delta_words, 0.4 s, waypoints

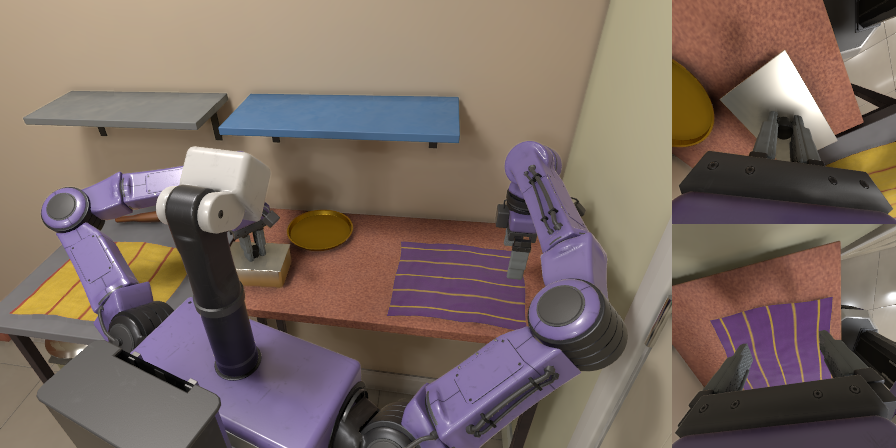R 325 626 721, 0 100 0, -23 0 -97, 94. L -229 670 827, 0 100 0, -80 0 -61, 21. Base. Camera 1536, -4 59 81, 100 6 0

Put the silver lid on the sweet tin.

R down 1 L down 2 tipaway 0 open 19 B500500500
